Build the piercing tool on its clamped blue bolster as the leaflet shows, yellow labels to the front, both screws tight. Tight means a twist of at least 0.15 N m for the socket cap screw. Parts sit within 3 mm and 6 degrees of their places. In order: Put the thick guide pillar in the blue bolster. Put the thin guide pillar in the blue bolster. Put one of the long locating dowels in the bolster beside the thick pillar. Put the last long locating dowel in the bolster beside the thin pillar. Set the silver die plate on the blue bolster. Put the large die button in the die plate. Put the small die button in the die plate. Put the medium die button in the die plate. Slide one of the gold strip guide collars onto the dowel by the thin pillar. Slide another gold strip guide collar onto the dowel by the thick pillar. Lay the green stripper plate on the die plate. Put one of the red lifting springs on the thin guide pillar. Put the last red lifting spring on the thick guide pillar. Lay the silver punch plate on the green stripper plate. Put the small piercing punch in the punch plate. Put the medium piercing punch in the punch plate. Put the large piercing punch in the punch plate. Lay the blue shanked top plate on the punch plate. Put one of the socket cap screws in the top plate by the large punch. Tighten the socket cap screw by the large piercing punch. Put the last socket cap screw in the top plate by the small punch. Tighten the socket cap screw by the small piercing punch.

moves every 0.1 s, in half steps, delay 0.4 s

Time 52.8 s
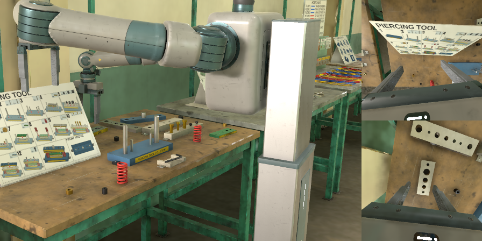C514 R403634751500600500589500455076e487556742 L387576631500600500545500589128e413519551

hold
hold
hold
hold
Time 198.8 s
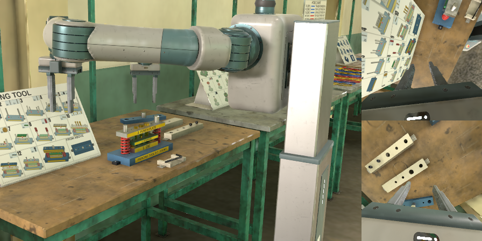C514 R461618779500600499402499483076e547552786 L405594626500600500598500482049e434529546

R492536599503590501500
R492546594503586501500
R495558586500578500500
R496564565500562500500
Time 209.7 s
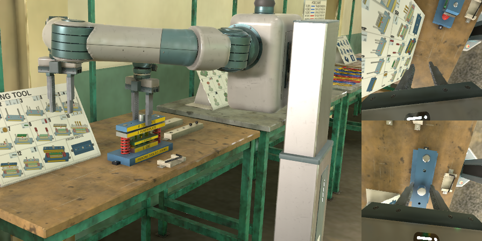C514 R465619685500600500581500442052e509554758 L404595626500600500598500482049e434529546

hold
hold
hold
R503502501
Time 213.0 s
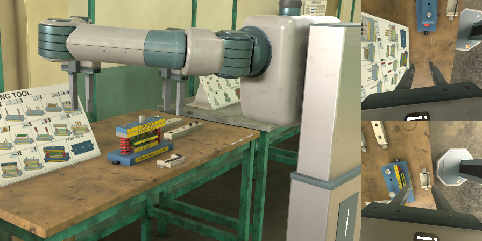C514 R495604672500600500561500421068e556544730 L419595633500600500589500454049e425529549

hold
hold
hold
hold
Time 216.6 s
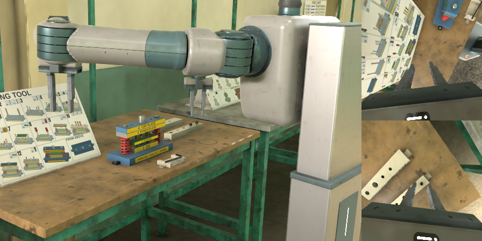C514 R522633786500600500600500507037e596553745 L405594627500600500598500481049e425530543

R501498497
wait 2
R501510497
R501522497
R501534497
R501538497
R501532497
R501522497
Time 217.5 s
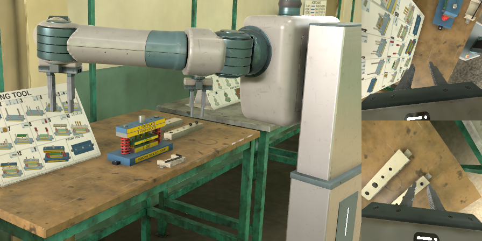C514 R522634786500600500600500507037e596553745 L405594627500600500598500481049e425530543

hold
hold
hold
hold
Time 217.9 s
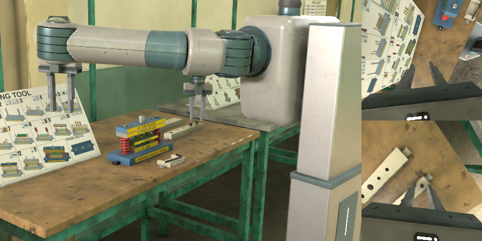C514 R521640785500600500600500507037e595556744 L405594627500600500598500481049e425530543

R502498499500500500463
hold
hold
hold
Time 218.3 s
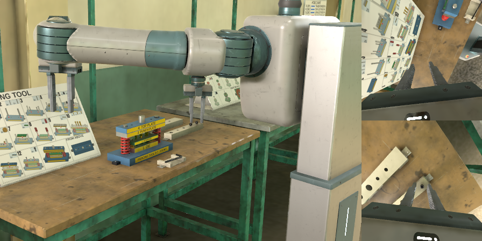C514 R521641785500600500600500507037e595557744 L405594627500600500598500481049e425530543

hold
R502484499
R502468499
R502446499
R503428496
R498404492500498500500
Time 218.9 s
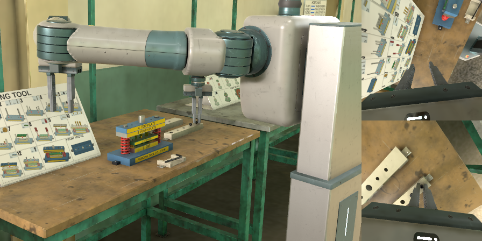C514 R521641785500600500600500507012e595557744 L405594627500600500598500481049e425530543

R494386485500494500500
R486372469500486500500
R479370450499478498500e491432505
R465382428499470498500e480440501
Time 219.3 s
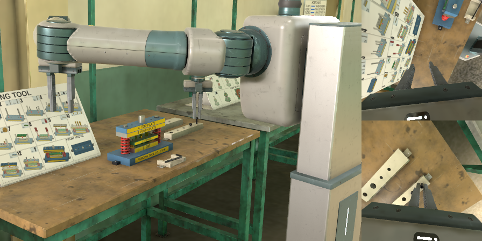C514 R521635786500600500600500507012e596554745 L405594627500600500598500481049e425530543

R455400409499462498500
R445426393497454499500
R441448382498450501500
R439468378498448501500
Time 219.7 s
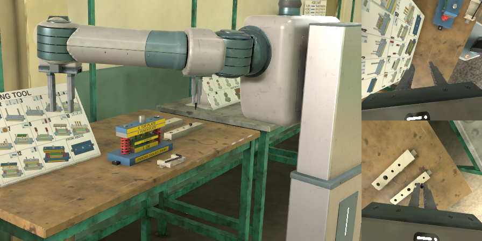C514 R519616782500600501599500513012e598545746 L405594627500600500598500481049e425530543

R437484375500446500500
R437494375500446500500
R436500373500446500500
R436504373498446501500
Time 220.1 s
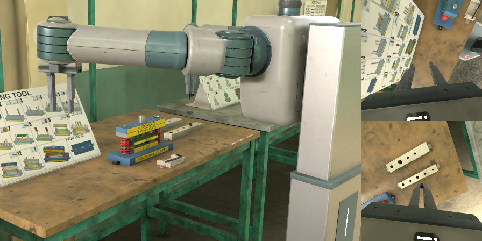C514 R511603766500600500593500536012e594538746 L405594627500600500598500481049e425530543

R436504373498446501500
R435504374498446501500
R435504374500446500500
R436504373500446500500
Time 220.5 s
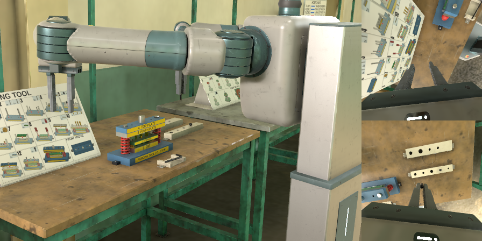C514 R500601747500600501579500562011e586538744 L404594627500600500598500481049e425530544

R437504375500446500500
R438504377498448501500
R442504384498450501500
R451502401498458501500
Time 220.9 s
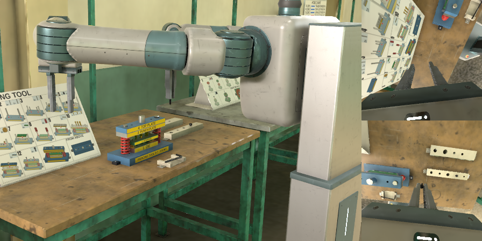C514 R490602727500600500557500582011e574539740 L404594626500600500598500481049e425530544

R462500423500466500500
R476500449500478500500
R486498469501486502500
R494498485
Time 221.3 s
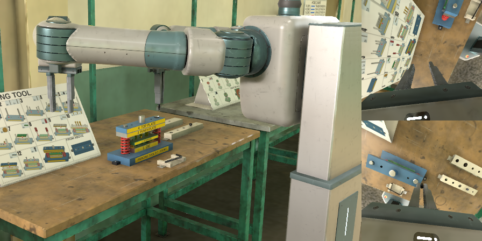C514 R479603707500600500531500595011e560539733 L404594626500600500598500481049e425530543

hold
hold
hold
hold
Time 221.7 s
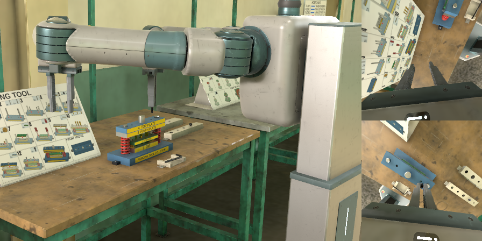C514 R474603697500600500516500599011e553539728 L404594626500600500598500481049e425530544

hold
hold
R505498502
hold
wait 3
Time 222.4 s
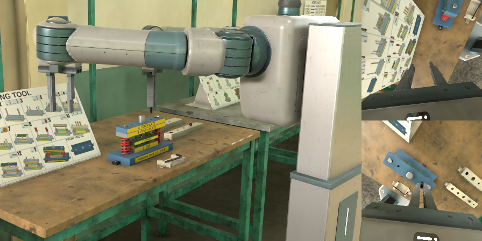C514 R473603696500600500515500599011e552539728 L404594626500600500598500481049e425530544

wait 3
R502508499498500501500
R502518499496500502500
R502530499497500504500
R503532501497500504500
R503530501
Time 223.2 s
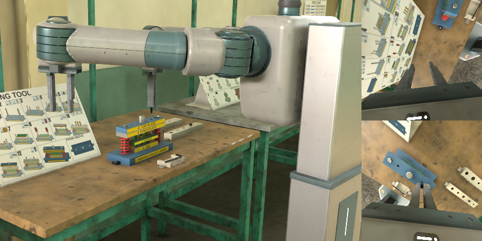C514 R473603696500600500515500599011e553539728 L404594626500600500598500481049e425530544

R503526501
R502526499
R502528499
R504526498
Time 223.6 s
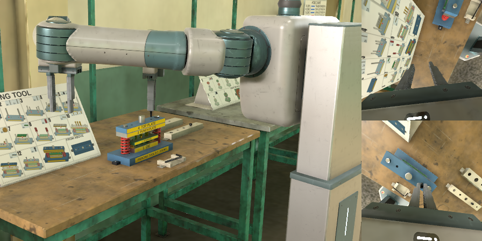C514 R473608696498600499515501599011e554542729 L404594626500600500598500481049e425530544

R504520500
hold
hold
hold
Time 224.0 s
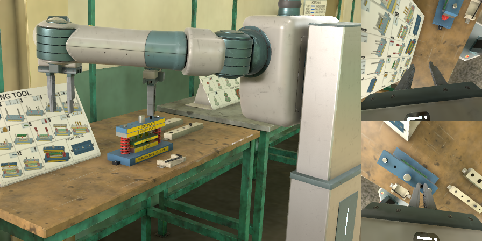C514 R473612696498600498515502599011e554545729 L404594626500600500598500481049e425530544

R503502501501532497500
R504502500503568496500
R504502500502606495500
R504502500501628497500
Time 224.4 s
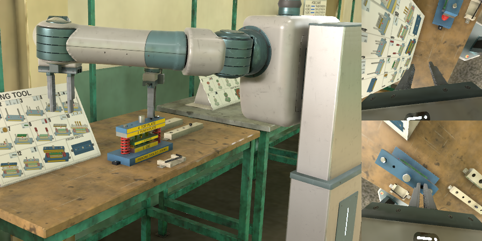C514 R473614696498600499515502599011e554546728 L404594626500600500598500481049e425530544

R504502500499642498500
R504502500500650500500
R504502498500652500500
R504502498500654500500
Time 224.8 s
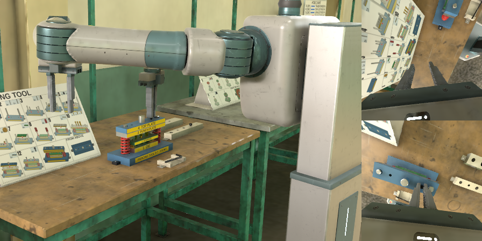C514 R473614697500600500549500587011e553546728 L404594626500600500598500481049e425530544

R502502499500654500500
R502502499500654500500
R502502499498652501500
R502502499498652501500
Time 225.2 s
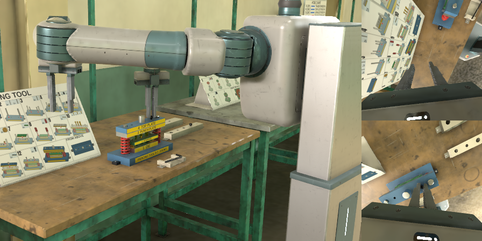C514 R473614697500600500597500525010e553548728 L404594626500600500598500481049e425530544

R502502499498652501500
R502502499500654500500
R502502499500654500500
R500502500500654500500
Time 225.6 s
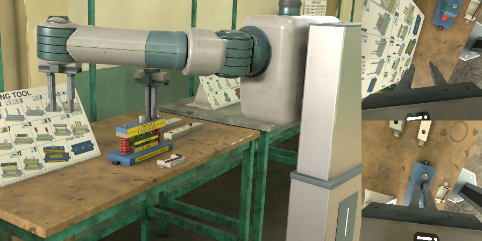C514 R473614697500600500583500445010e553550727 L405594626500600500598500481049e425530544

R500502500500654500500
R500502500500654500500
R500502500501654502500
R501502502501652502500
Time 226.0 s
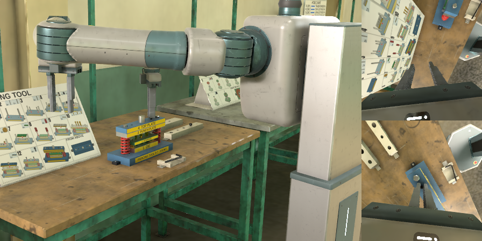C514 R474614696500600500515500401010e553552727 L404594626500600500598500481049e425530544

R501502502501652502500
R501502502500654500500
R501502502500654500500
R501502502500652500500
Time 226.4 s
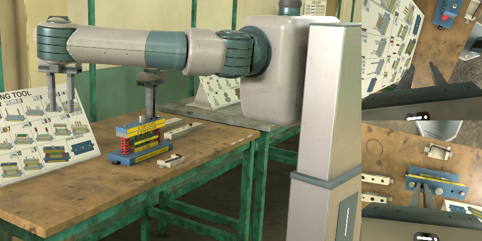C514 R473614696500600500437500423010e553555726 L405594626500600500598500481049e425530544

R501502502500640500500
R503502501500620500500
R503502501500582500500
R503502501500546500500
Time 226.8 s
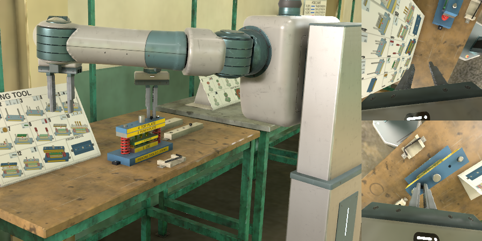C514 R473614696500600499400500495010e553558725 L404594626500600500598500481049e425530544

hold
hold
hold
hold
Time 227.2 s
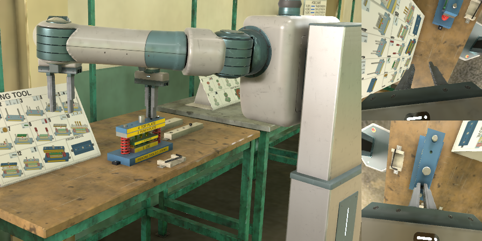C514 R473614696500600500415500552010e553561724 L404594626500600500598500481049e425530544

R503502501500502500510
R503502501500500500508
hold
R503496501500500500500
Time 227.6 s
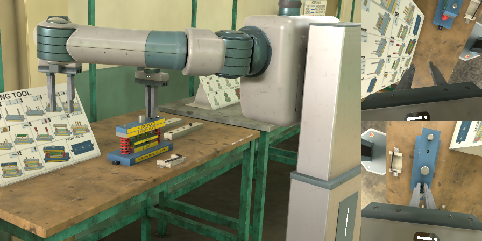C514 R473614696500600500418500557010e553562724 L404594626500600500598500481049e425530544

R504496500500496500500
R504496500500468500500
R503498501500434500500
R503498501500398500500
